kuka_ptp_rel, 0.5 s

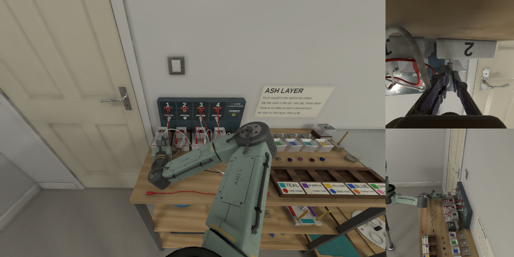R joints 34 103 -120 131 -8 -86 -60, 785 167 873, 99 14 -5, -14 99 -3, 10. Torso joints 593. Base. Camera 243 2 1338, 81 1 -59, 2 -100 0

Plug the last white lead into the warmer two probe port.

PTP_REL {A1 -1.37, A2 -1.67, A3 -2.78, A4 -1.42, A5 -2.16, A6 -0.78, A7 1.30}
GRIP(0.5)
